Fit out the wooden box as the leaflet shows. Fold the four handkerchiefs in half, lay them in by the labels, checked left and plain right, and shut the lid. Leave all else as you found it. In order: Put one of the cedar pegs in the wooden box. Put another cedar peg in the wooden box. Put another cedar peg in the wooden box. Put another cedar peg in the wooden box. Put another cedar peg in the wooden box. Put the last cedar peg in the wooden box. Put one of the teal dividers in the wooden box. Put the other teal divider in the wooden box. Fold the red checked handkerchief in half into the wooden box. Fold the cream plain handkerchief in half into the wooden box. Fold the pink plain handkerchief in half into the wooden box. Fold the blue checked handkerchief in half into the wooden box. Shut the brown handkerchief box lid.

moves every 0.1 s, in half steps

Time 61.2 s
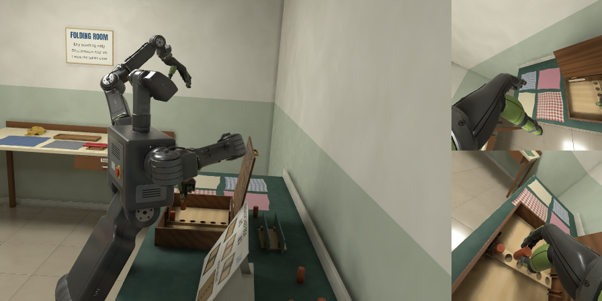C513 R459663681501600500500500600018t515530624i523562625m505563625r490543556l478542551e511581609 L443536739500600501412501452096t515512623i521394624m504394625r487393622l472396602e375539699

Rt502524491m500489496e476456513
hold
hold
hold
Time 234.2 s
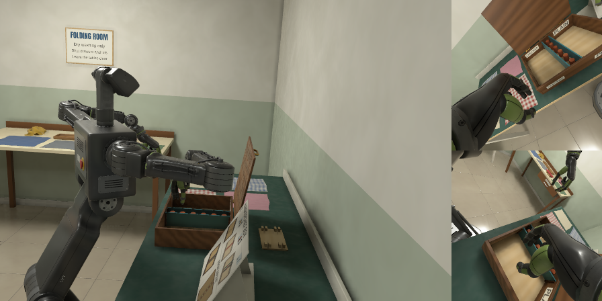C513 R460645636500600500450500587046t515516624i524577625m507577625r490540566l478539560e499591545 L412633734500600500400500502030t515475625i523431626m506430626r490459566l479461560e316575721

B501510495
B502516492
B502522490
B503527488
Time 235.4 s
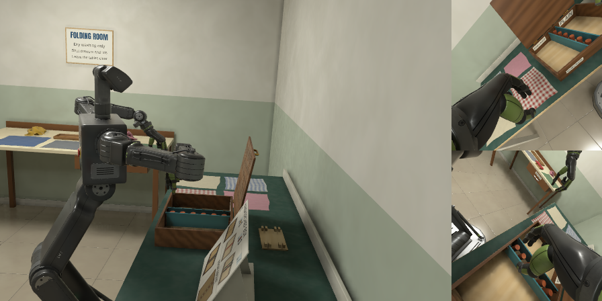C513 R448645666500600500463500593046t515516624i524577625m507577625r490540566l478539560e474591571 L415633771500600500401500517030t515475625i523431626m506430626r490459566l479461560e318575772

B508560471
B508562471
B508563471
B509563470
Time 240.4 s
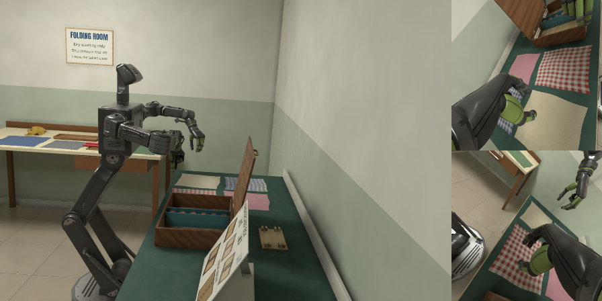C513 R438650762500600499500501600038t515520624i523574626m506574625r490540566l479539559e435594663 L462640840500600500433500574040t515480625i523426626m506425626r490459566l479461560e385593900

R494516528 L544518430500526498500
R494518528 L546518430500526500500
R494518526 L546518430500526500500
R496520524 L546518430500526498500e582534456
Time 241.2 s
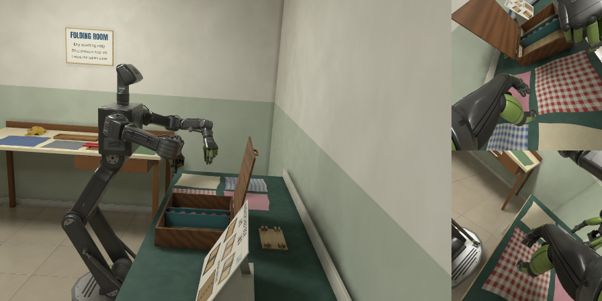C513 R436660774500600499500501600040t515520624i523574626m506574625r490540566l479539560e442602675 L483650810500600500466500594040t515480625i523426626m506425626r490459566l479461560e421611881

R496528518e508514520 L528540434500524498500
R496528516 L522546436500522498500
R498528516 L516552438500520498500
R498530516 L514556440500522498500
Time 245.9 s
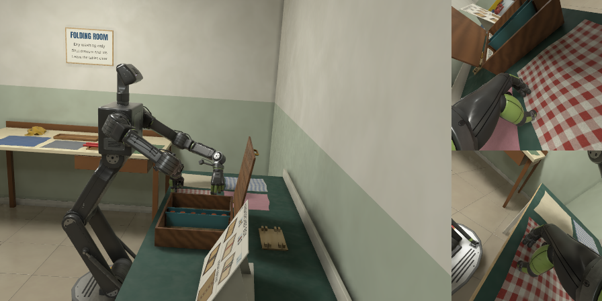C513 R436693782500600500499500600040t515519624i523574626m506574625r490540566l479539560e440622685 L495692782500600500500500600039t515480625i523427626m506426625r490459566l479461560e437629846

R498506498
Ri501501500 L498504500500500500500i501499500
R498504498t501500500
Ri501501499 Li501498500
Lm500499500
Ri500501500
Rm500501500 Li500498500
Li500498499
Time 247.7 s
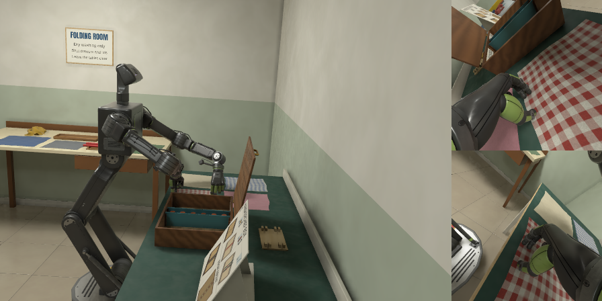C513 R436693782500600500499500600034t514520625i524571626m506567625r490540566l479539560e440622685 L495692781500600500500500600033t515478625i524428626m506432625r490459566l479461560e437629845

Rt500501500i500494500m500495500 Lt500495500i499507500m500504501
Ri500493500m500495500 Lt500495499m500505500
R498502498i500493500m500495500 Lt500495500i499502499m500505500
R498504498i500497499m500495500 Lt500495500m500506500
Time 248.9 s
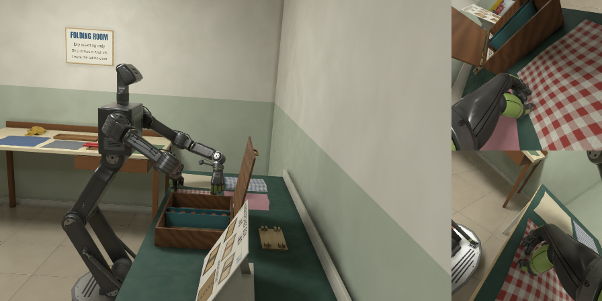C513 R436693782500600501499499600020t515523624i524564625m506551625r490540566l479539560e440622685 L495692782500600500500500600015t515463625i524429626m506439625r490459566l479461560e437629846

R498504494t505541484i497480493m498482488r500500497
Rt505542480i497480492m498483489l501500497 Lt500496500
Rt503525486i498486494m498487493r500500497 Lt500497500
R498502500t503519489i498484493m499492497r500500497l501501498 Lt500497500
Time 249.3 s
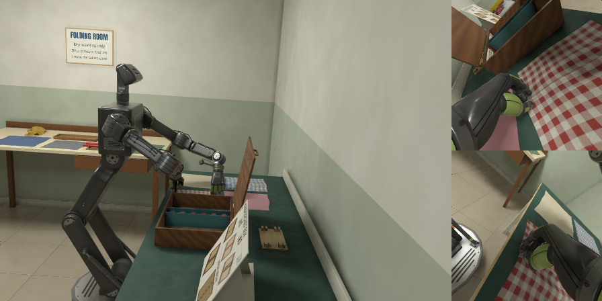C513 R436693782500600500499500600000t517549617i523556623m505536617r490540562l479539556e440622685 L495692781500600500500500600009t515459624i524431626m506439625r490459566l479461560e437629845

Rt503520489i498483493l501501498 L496504502t500495500
Rt503521489i497482493m499493497r500500497l500500498
R496504498t503520489i496483493m499493496l500500498
Rt503520488r500501497l500500498 Lt500492497i500505499m500503499
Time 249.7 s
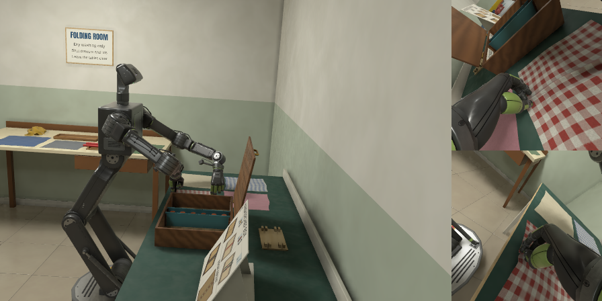C513 R435694782499600500499499600000t515552617i521550622m505535618r490540559l479540554e440622685 L495692782500600500500500600007t515456625i524430626m506439625r490459566l479461560e437629846

Rt504520488i496486494l500501498 Lt502478489i499514497m499511496r500500498l500499498
R504504498t506521487i499484493r500501498l500501498 Lt505465478i498521493m499518491r500500497l501500497
Lt505466476i497520492m499519490l501499497
Rt505521487i496484492r499501499l500501499 L498504504r500500497l501499497
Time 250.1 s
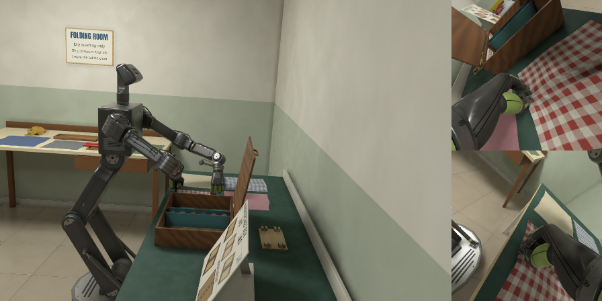C513 R436693782500600501499499600000t515552617i523549623m505535618r490541557l478541552e440622685 L495692781500600500500500600000t517448621i524436624m507441624r490459563l479460557e437630845

R498504496r499501499l500501499 Lt504468478r500500497
R498498500500500500500 L498498500500500500500l500500498
Rr500501499 Lr500500497l500500498
Ll500500498
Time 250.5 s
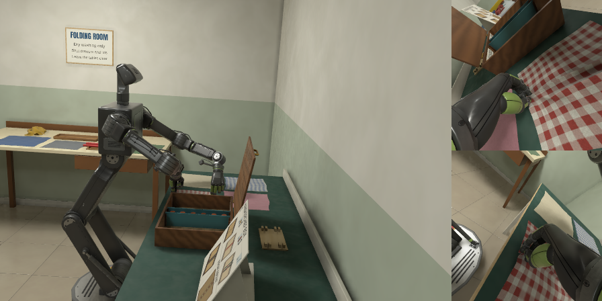C513 R436693782499600501499499600000t515552618i522550623m505535618r490542556l478542551e440622685 L495692781500600499500501600000t517448621i523436624m507441624r490459559l479460554e437630845

Lr500499497l500499498
Ll500499498
Rt505518489i497486493m499495497 L498498500t504471481i498517494m498517491
R498496500t504512494i498489495m500498499 L498494500t502478487i498513496m498513494r499499498l500499498
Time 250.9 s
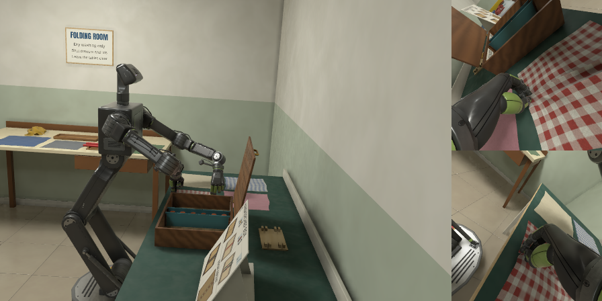C513 R436693782500600501499499600000t515552618i523550623m505535618r490543556l478542551e440622685 L495692781500600500500500600000t517448621i524436624m508441624r491459557l478459552e436630845

R498492500t503508496i498491496m500500501 L498492500t501482490i498511497m498511495
R498488500t502505498i498493497m500501501 L498488500t500485493i498509498m498510496r499499499
R498484500t502503499i497494498m500501501 L498484500t501487494i499508498m499508497r500499500
R498482500t501501500i498494498m500502501 L498482498t501489495i499507498
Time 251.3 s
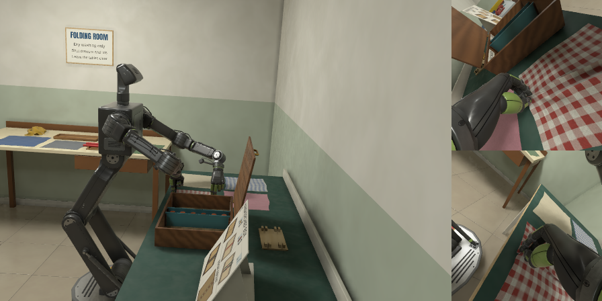C513 R436691782500600501499499600000t515551619i524551625m505536619r490543556l478542551e440621685 L495690781500600500500500600000t517448622i524436625m506441625r490458556l478458550e437629846

R498484500t501500500i498494498m500503502 L498482498t500489495i499506498m500507497
R498484498t501500500i498494497 L498482500t500490496
R498486498t501499501i498495498 L498484500t500491496m500506497
R498490500m500507502 Lt500492496i499505498
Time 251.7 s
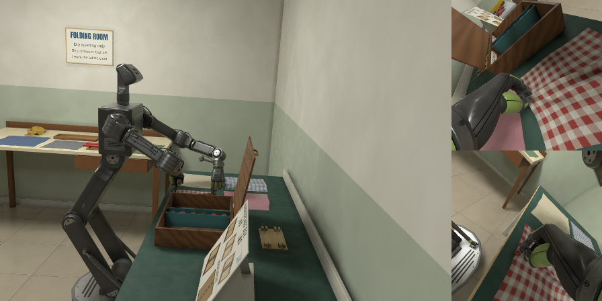C513 R436688782500600501499499600000t515552619i523552625m505537620r490543556l478542551e440620685 L495687781500600500500500600000t517448622i524436625m506441625r490457556l478458550e437628847

Rt501494503i499497499m500509503r500501499l500500499
Rt500487504i500501500m500511505 Lt500492497i499505499
Rt499486504r500500501l501499501
Ri501501501m499509506l500499501
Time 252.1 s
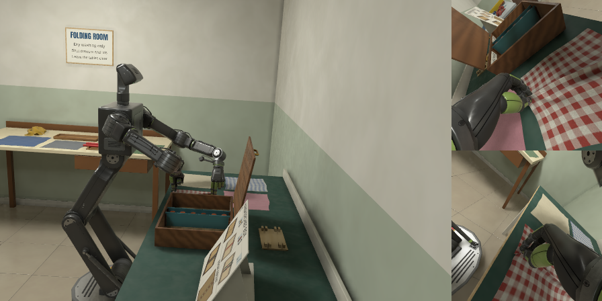C513 R436688782500600501499499600000t516551619i524554625m505538619r490543556l478541551e441619685 L495687781500600500500500600000t517448622i524435625m506441625r490457556l478458550e437628847

Rt498481505i502509503m499508503 Lt500493497
Rt498472507i500525504m498500489r500499502l500499501
Rt497462505i494541500m499496468r500498504l501498502
Rt497456500i493538497m499499459r500498507l501499505
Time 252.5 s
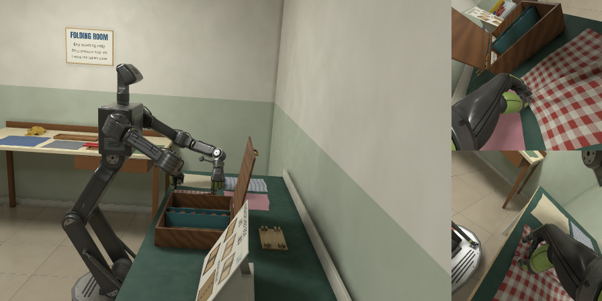C513 R436688782500600501499499600031t514516626i523587629m503537597r490541559l478540553e441620685 L495687781500600500500500600000t517448622i524435625m506441625r490457556l478458550e437628847

Rt500465497i495524495m501504472r500500505l501499504
Ri498513496r500500504l501500506
Ri496508497m501502497
Rt501496499m501502497r500500502l500500502
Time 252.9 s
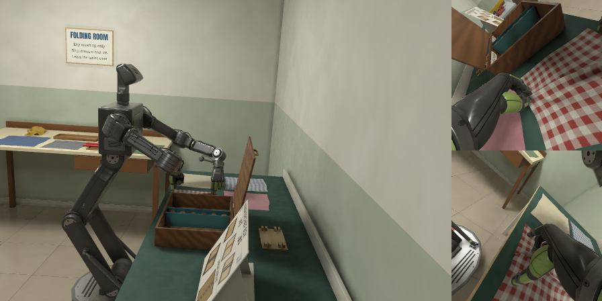C513 R436688782500600501499499600070t514489623i517604624m505542577r490541564l479539559e441620685 L495687781500600500500500600000t517448622i524436625m506441625r490457556l478458550e437628847

Ri497503499r500500502l500500501
Rt501499500m501501498r500499501
hold
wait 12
Rt500513502i500488502
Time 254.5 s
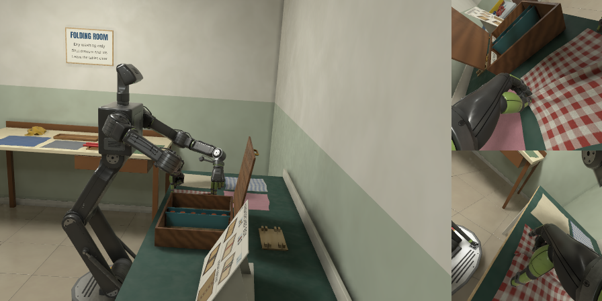C513 R436688782500600501499499600072t515488623i515605624m506544575r490540566l479539560e441620685 L495687781500600500500500600000t517448622i524436625m506441625r490457556l478458550e437628847

R500500498498500498500t500518502i500483502
Rt500516501i500485501
R500500500t500511500i500489500
R500500500t500512500i500489500
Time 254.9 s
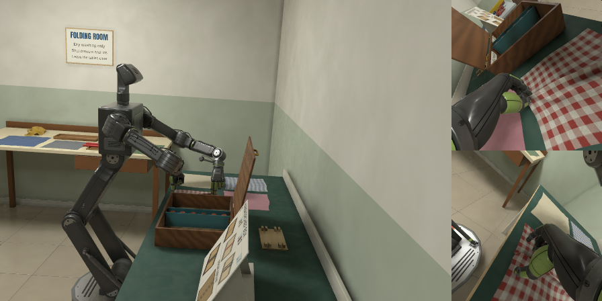C513 R437688782500600500499500600043t515507624i515586626m506544575r490540566l479539560e441620685 L495687781500600500500500600000t517448622i524436625m506441625r490457556l478458550e437628847

R500500498t500514500i500489500
Rt500512500i500489500
R500500498t500509500
R500500498t500501500i500495500
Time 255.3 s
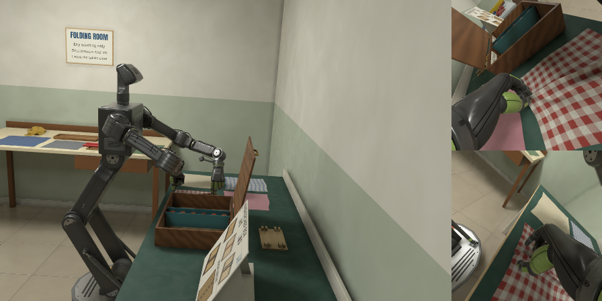C513 R437688782500600500499500600023t515521625i515574626m506543574r490540566l479539560e441619685 L495687781500600500500500600000t517448622i524436625m506441625r490457556l478458550e437628847

R500500498t500502500i500496500
R500500498i500496499
Rt500507499i500492499m500500498r500500499l500500499
R500500498t500502499i500497499m500500499r500501500l501500500
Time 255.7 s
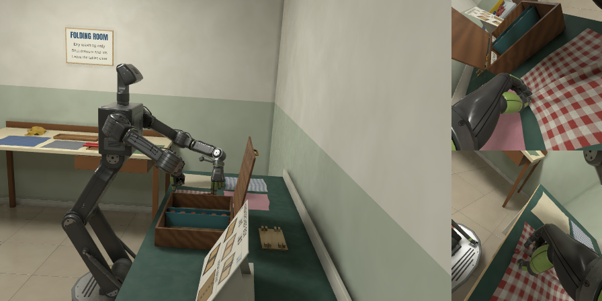C513 R437689782500600500499500600016t515524624i516567625m506543573r490540565l479539559e441619685 L495687781500600500500500600000t517448622i524436625m506441625r490457556l478458550e437628847

R502500498t500507499i500493499m500500499r500500499l500500499
Rt499498500i499503500m500500501r500500501l500500501
Ri499504501
R500500500t500497501
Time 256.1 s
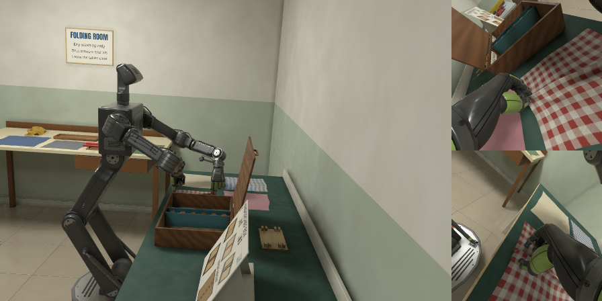C513 R438689781500600500499500600018t515524624i515569625m506543574r490540566l479539560e441619685 L495687781500600500500500600000t517448622i524436625m506441625r490457556l478458550e437628847

R500500498
R500506498
R498512500
R498512500
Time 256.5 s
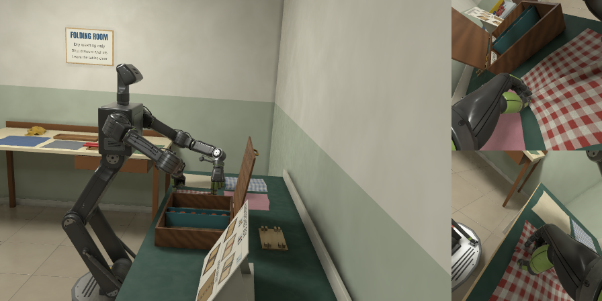C513 R438691781500600500499500600018t515523625i515570626m506543574r490540566l479539560e440620685 L495687781500600500500500600000t517448622i524436625m506441625r490457556l478458550e437628847

R498508500
R498504500
hold
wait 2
R498500500
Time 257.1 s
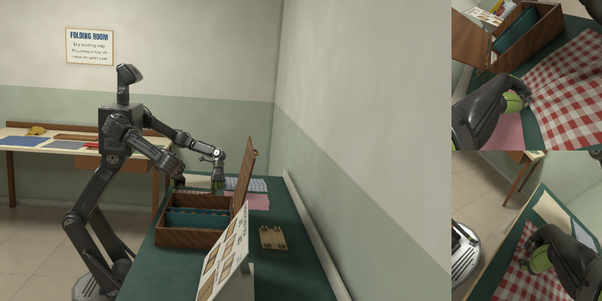C513 R438692781500600500499500600018t515523625i515570626m506543574r490540566l479539560e440621685 L495687781500600500500500600000t517448622i524436625m506441625r490457556l478458550e437628847

R498504500
R498506498
R498504498
R498506498
hold
R498504498
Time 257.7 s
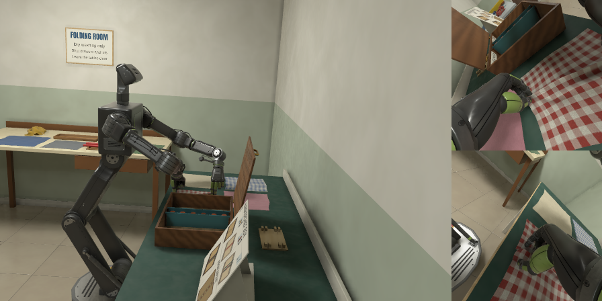C513 R438693781500600500499500600019t515523625i515570626m506543574r490540566l479539560e440621685 L495687781500600500500500600000t517448622i524436625m506441625r490457556l478458550e437628847

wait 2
Rt500507500i500495500
hold
Ri500494500
Rt500502499i500494500
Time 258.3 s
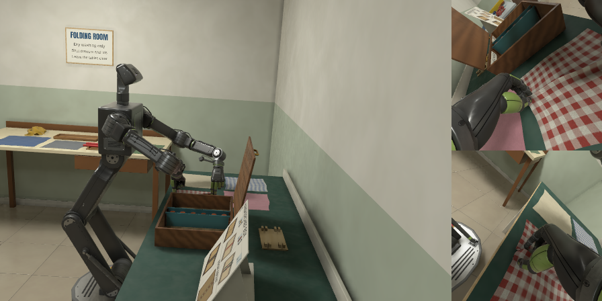C513 R438693781500600500499500600015t515525625i515566626m506543574r490540566l479539560e440621685 L495687781500600500500500600000t517448622i524436625m506441625r490457556l478458550e437628847

R498502500i500494500
Ri501493499
Ri501492500
R498504496500502500500
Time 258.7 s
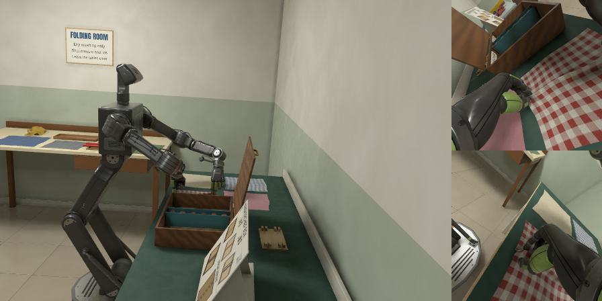C513 R438693782500600500499500600011t515526624i515561626m506543574r490540566l479539560e440621685 L495687781500600499500501600000t517448622i524436625m506441625r490457556l478458550e437628847

Ri501492499
Ri501490498
R498506496
hold
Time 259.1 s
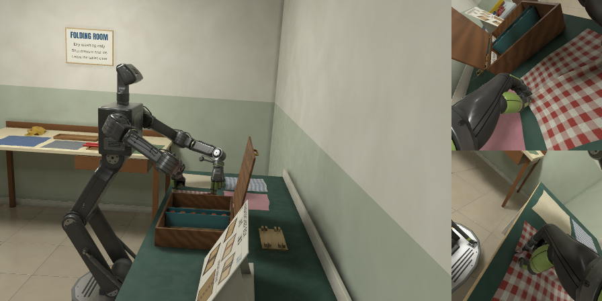C513 R438693782500600501500499600008t515526624i516555626m506543574r490540566l479539560e440622685 L495687781500600500500500600000t517448622i524436625m506441625r490457556l478458550e437628847

Ri501493498
hold
hold
hold
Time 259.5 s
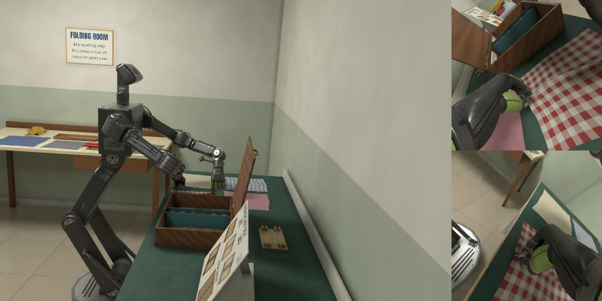C513 R438693782500600500500500600004t515527624i517548624m506543574r490540566l479539560e440622685 L495687781500600500500500600000t517448622i524436625m506441625r490457556l478458550e437628847

Ri500499500
hold
Rt500504500
Rt501512498i501492497m500500498r500500498l500500498
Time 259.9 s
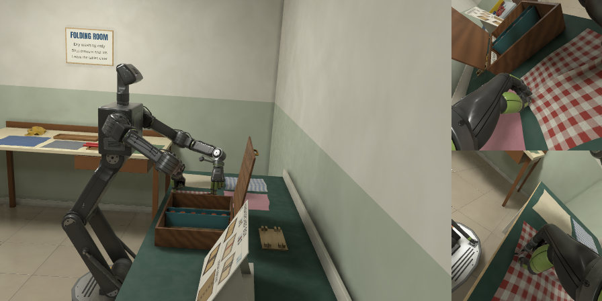C513 R438693781500600500500500600002t515528624i517547624m506543574r490540566l479539560e440622685 L495687781500600500500500600000t517448622i524436625m506441625r490457556l478458550e437628847

Rt502519496i503486494m500500497r500500497l501500497
R498504498t502520494i503485493m500500497
R498504500t502519494m500500497r500500497l501501497
Rt502519494m500500497r500500497
Rm500500497r500500497l500500498
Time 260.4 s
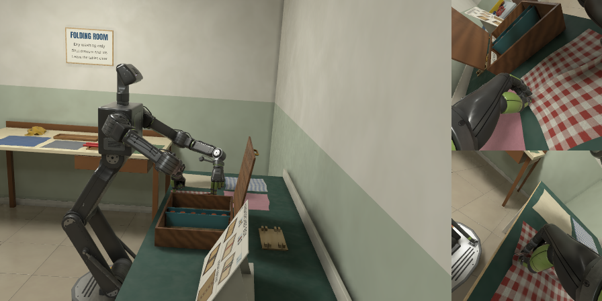C513 R438693781500600500500500600000t515531624i518545623m506543569r490540562l479540556e440621685 L495687781500600500500500600000t517448622i524436625m506441625r490457556l478458550e437628847

R498502500t502520494i503486493m500500497r500500497l500500498
Rm500500497l500500498
Rm500500497r500501497l500501498
Rm500500497l500501498
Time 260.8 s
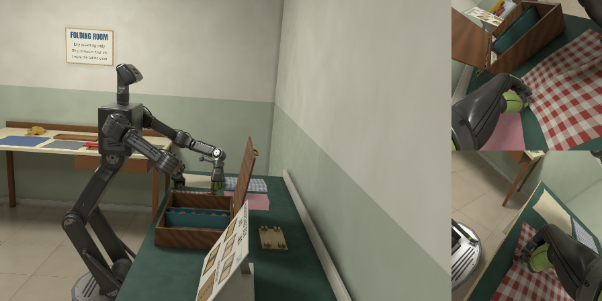C513 R438693781500600500500500600000t515532624i518545624m506544566r491540559l479540553e440621685 L495687781500600500500500600000t517448622i524436625m506441625r490457556l478458550e437628847

Rm500501498l500501498
Rm500501498r499501499
R498494500r499501499l500501499 L498490500
R498480500 L498478500
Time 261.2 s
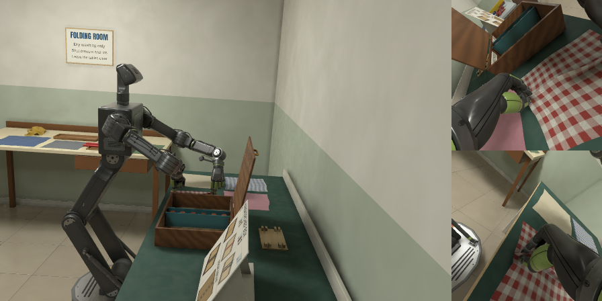C513 R438692781500600500500500600000t515532624i518546624m506545563r490542557l478542551e440621685 L495686781500600500500500600000t517448622i524436625m506441625r490457556l478458550e437628847

R498462502i503484492r500501499 L498462502500500498500
R496446500 L496450502500500494500
R496440498r500501499 L496446500500500490500
R498438498 L494446498500500488500
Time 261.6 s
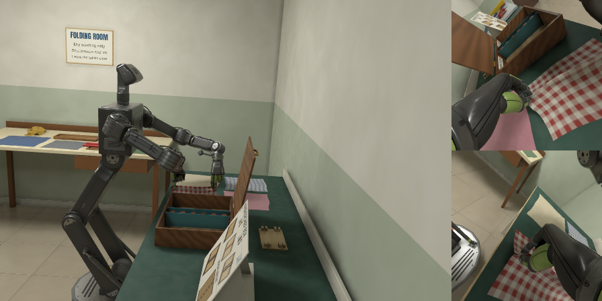C513 R438681781500600500500500600000t515532624i518546624m506545563r490542556l478542551e441617683 L494676781505600500500500600000t517448622i524436625m506441625r490457556l478458550e437625852

R498438500 L496444498500500488500
R498438500 L496444500500500486500
R498440500 L496446500500500486500e500476522
R498440500 L496446500500500486500
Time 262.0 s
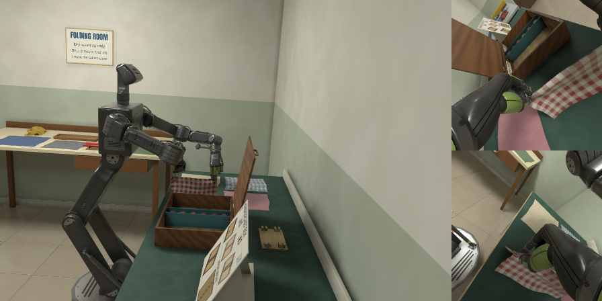C513 R438668781500600500500500600000t515532624i518546624m506545563r490543556l478542551e443609682 L494664781516599500500500600000t517448622i524436625m506441625r490457556l478458550e436621857

R498440498e510458498 L496444500500500486500
R496438498 L494446498500500486500
R496438500 L496444500500500486500
R496440500 L494446500500500486500
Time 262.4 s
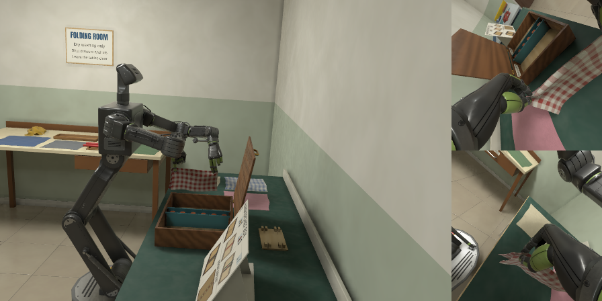C513 R438655781500600500500500600000t515532624i518546624m506545563r490543556l478542551e445601682 L494652781526597499500500600000t517448622i524436625m506441625r490457556l478458550e436616861

R498440498 L494446500500500484500
R498440498 L496446498500500484500
R498446500 L496452498502500488500
R498460500 L496464500502500490500
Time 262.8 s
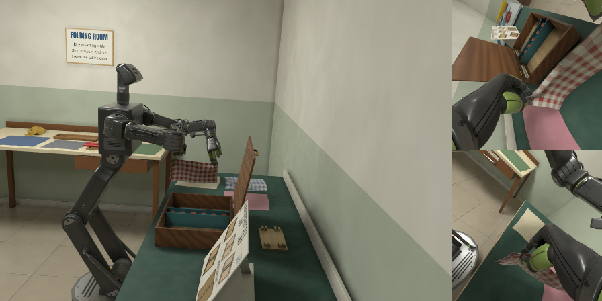C513 R438643781500600500500500600000t515532624i518546624m506545563r490543556l478542551e446594681 L494642781536593500500500600000t517449622i524436625m506441625r490457556l478458550e436612863

R496476498 L498478500500500494500
R496488498 L498490498
L498496498
hold
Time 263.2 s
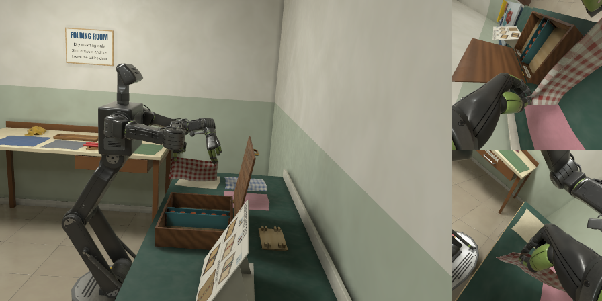C513 R438641781500600500500500600000t515532624i518546624m506545563r490543556l478542551e446592681 L494640781537593500500500600000t517449622i524436625m506441625r490457556l478458550e436611864

hold
hold
R498500500
hold
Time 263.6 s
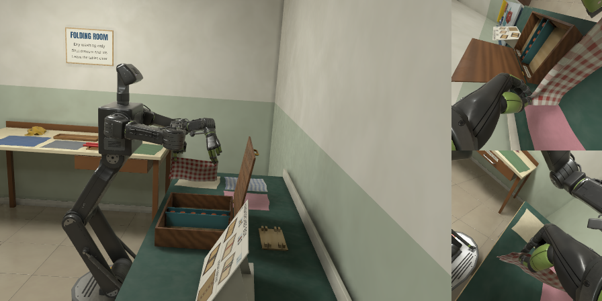C513 R438642781500600500500500600000t515532624i518546624m506545563r490543556l478542551e446592681 L494640781537593500500500600000t517449622i524436625m506441625r490457556l478458550e436611864

hold
hold
hold
hold
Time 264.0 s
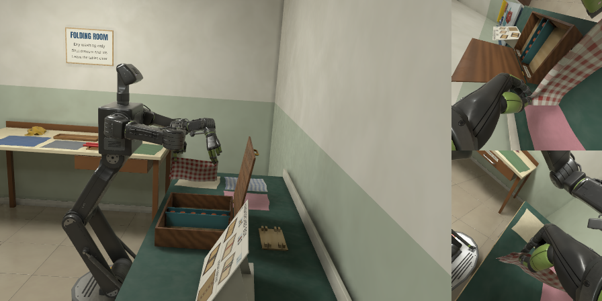C513 R438642781500600500500500600000t515532624i518546624m506545563r490543556l478542551e446592682 L494640781537593500500500600000t517449622i524436625m506441625r490457556l478458550e436611864

hold
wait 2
B501497500
B503489500
B505476500
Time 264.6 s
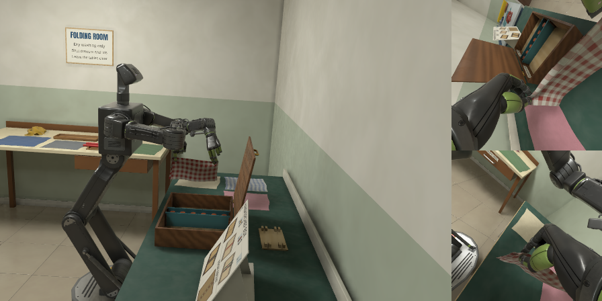C513 R438642780500600499500501600000t515532624i518546624m506545563r490543556l478542551e447592680 L494640781537593499500500600000t517449622i524436625m506441625r490457556l478458550e436611862

B508463500
B510452499
B512445499
B513443499
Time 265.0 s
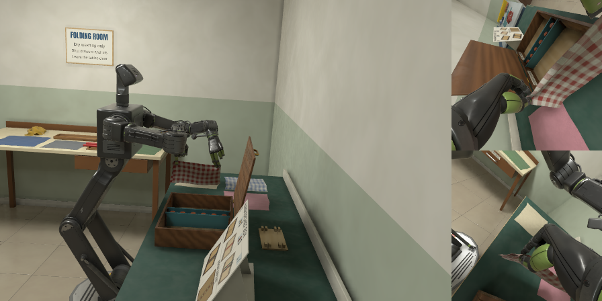C513 R443642759500600500500500600000t515532624i518546624m506545563r490543556l478542551e450592659 L499640760537593500501500600000t517449622i524436625m506441625r490457556l478458550e441611842

B513445500
B511450500
B509458500
B507469500
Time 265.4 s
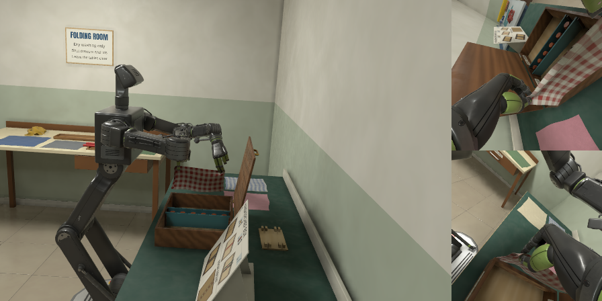C513 R448642737500600500500500600000t515532624i518546624m506545563r490543556l478542551e455592639 L504640737537593500500500600000t517449622i524436625m506441625r490457556l478458550e445611821

B504482500
hold
hold
hold
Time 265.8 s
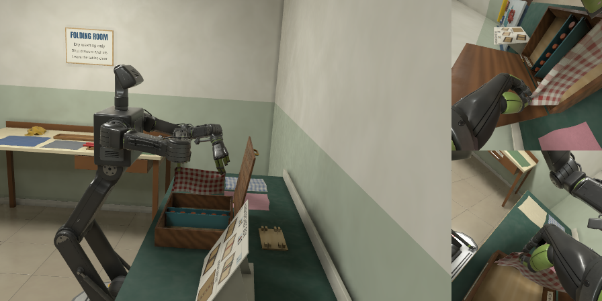C513 R449642733500600500500500600000t515532624i518546624m506545563r490543556l478542551e457592635 L504640734537593500500500600000t517449622i524436625m506441625r490457556l478458550e446611817

hold
hold
hold
hold
